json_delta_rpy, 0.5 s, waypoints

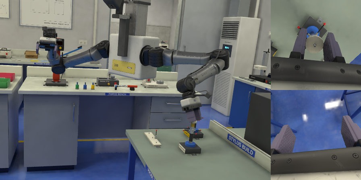R 504 -255 1203, 52 64 -57, 79 -61 4, 94. L 240 651 969, 4 45 -89, 100 -9 0, 35. Base. Camera 1478 1315 1384, -74 -64 -21, -66 75 8

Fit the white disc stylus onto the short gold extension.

{"left": {"position": {"x": -0.2, "y": -0.2, "z": -1.2}, "rotation": {"roll": -0.1, "pitch": 0.0, "yaw": 0.0}, "grip": 0.54}}
